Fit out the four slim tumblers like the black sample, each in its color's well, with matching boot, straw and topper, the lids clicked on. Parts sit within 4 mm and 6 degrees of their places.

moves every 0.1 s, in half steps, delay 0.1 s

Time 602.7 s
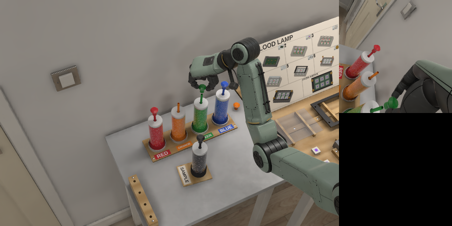C552 R520768487501598520403496526013t520533649i521575650m508554576r487552567e572775419

R500506500
R502514499
R502518499
R500514500
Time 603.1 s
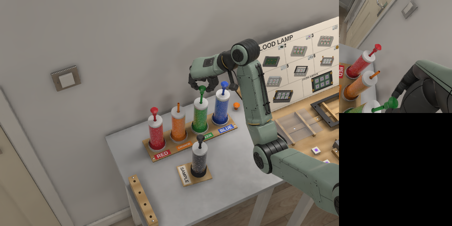C552 R520770487501598519403496526013t520533649i521575650m508554576r487552567e573776418

R498514501
R498514501
R500514500
R500512500
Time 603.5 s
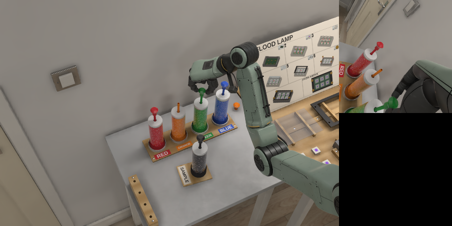C552 R519774487501598519403496526013t520533649i521575650m508554576r487552567e573777417

R498510501
R498508501
hold
hold
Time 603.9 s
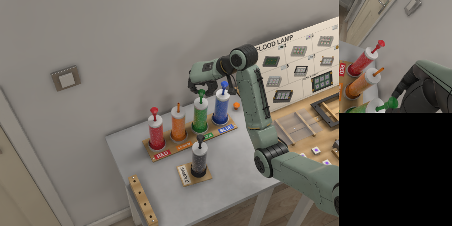C552 R519776487501598519403496526013t520533649i521575650m508554576r487552567e574779416

hold
Rt500504499i500496499
Rt500499500i500499500
Ri500501500
hold
Rt500499500i500501500
Ri500501500
Rt500495500i499505500m500500501r500500501
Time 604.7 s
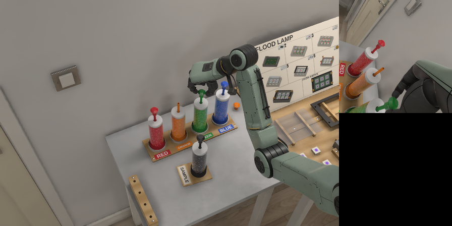C552 R519776487501598519403496526016t520531649i521577651m508554576r487552567e574779416

Rt500493500i499509500m500500502r500498505
Rt500491500i499511500m500498508r500499506
Ri499508500m500499505r500499506
Rt500497500m500498509r500499506
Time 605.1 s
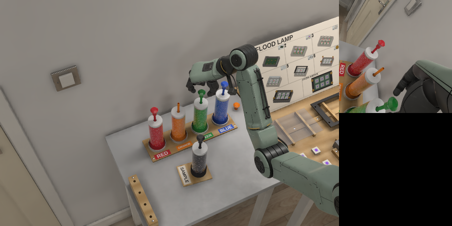C552 R519776487501598519403496526028t519523649i520587651m508553581r487550572e574779416

Rm500500507r500499505
Rm500500506r500498505
Rt500501500
Rm500500502
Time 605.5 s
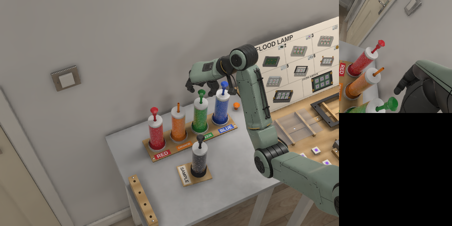C552 R519776487501598519403496526030t519521649i519590651m508552588r487549579e574779416

hold
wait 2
R500488500
R500466500
R512458509498504501500
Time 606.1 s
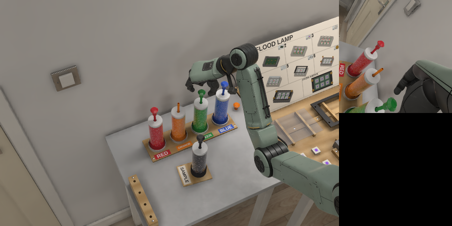C552 R519774487501598519403496526029t519522649i519590651m508552590r487548580e573778416

R532466528498512501500
R554476546497518502500
R574484559495524504500
R586500557495530507500
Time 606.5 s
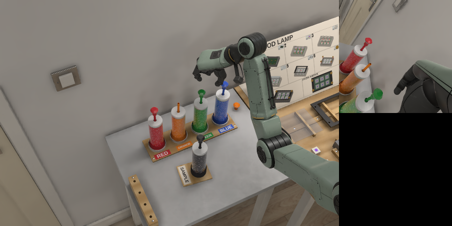C552 R528767495502598517407495535029t519522649i519590651m508552590r487548580e576773422

R588522548495534507500
R578548535495534504500
R564572526495534504500
R550590522495536504500
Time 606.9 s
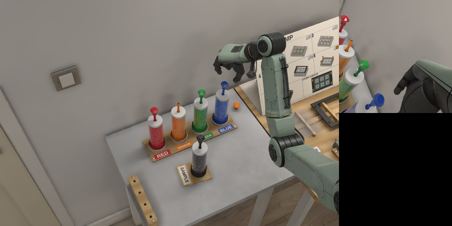C552 R546774504501599512419494558029t519522649i519590651m508552590r487548580e585775423

R540598522495536504500
R533602522495536504500
R530604522495536504500
R527604522495534504500
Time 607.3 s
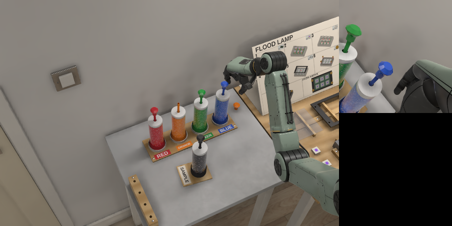C552 R555795509500600507438495578029t519522649i519590651m508552590r487548580e590785415

R523606520495530504500
R518592516498524504500
R510570510501516502500
R505542503502508499500
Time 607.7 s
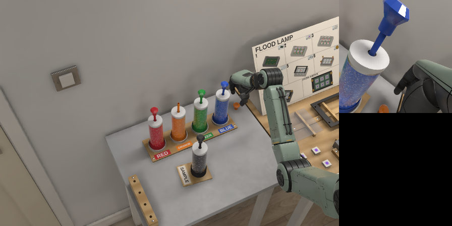C552 R560816513498600503456496590029t519522649i519590651m508552590r487548580e592791408

R500518500
hold
R500500500500500500500
hold
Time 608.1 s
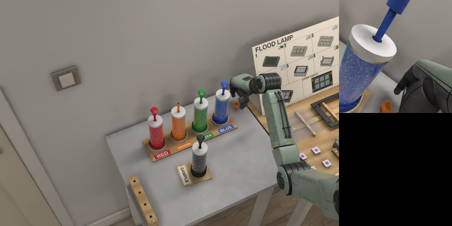C552 R560820514499600504458496590029t519522649i519590651m508552590r487548580e592792406

R498504501t500504500i500494500
R498512501t500506500i501492500
R498520501i501492500
R500526500t500505500i501492500
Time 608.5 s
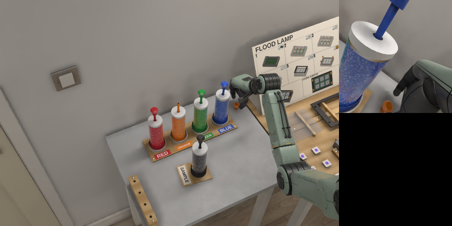C552 R560822514498600503458496591022t519526649i520584651m508552590r487548580e592792406

R500524500t500504500i501492500
R500520500t500505500i501492500
R500512500t500505500i501492500
Rt500501499i500497499
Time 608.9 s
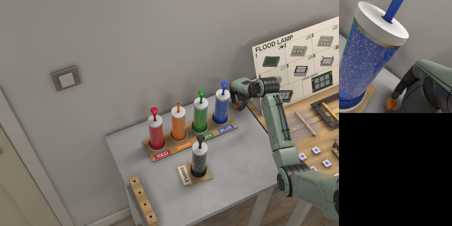C552 R560827514498600503458496590014t519531649i521576651m508552590r487548580e593793405

Rt500504499i500494498m500500499r500500499
Rt500509498i501491497m500499496r500500496
Rt501509498
Rt501510498m500500496r500500496
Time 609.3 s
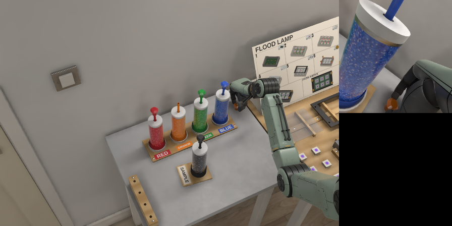C552 R560827514498600503458496590013t519531649i521574650m508552588r487548577e593793405

Rt501509498m500500496r500500497
R500482500m500500496r500500497
R500448500m500500496r500500497
R497416500m500500496r500501497
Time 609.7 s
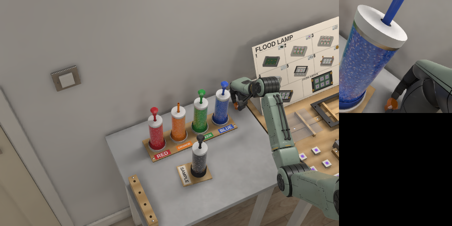C552 R560824514498600503458496591012t519532649i521574650m508552583r487548573e593793405

R494400499
R490394497m500500496r500501497
R485390497
R478392495
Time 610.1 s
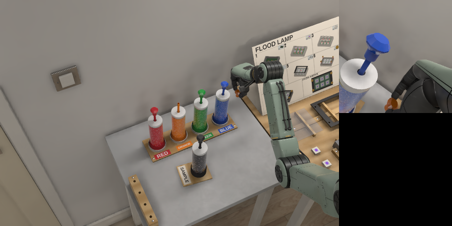C552 R558802514498600504458496591012t519532649i521574650m508552578r487549570e591788411

R472394494m500502498r500502498
R463398491
R449404487
R435414482
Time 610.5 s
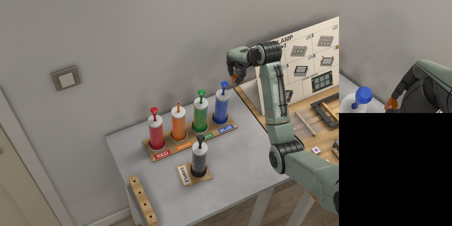C552 R551779512498600504458496591013t519532649i521574650m508554576r487551568e586780419

R421428478
R412446472
R404462466
R406476452
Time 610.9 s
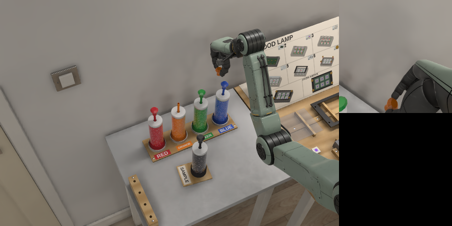C552 R533765506498600504458496591013t519532649i521574650m508554576r487551567e575771423

R415484437
R422494427
R423504425
R422512429
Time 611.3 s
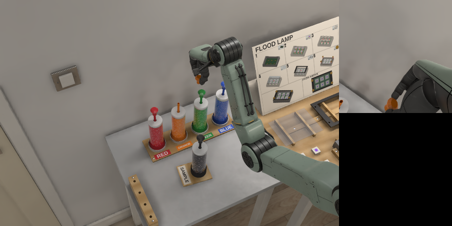C552 R515762492498600504458496591013t519532649i521574650m508554576r487551567e563771418

R421518435
R435520449
R460522468
R480518485
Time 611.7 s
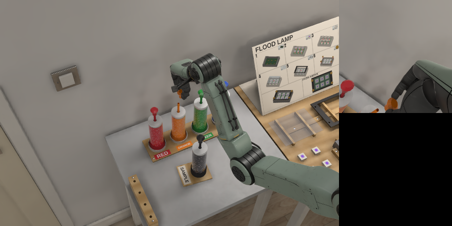C552 R499766479499600504458496591013t519532649i521574650m508554576r487551567e554774409

hold
hold
hold
hold
R502508499
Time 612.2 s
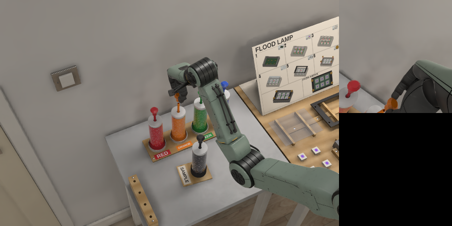C552 R498768478498600503458496591013t519532649i521574650m508554576r487551567e553776407

R502516499
R500518500
R500516500
R500514500
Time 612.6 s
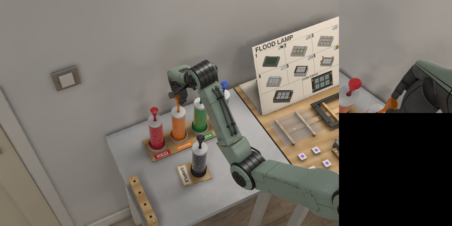C552 R498771478498600503458496591013t519532649i521574650m508554576r487551567e554777406

R500512500
R500512500
R500514500
R500512500
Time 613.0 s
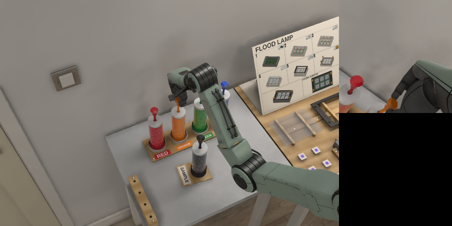C552 R498774478498600503458496591013t519532649i521574650m508554576r487551567e555779405

R500508500
R500504500
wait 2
Rt501504499i501496499
Rt499500500i500499500
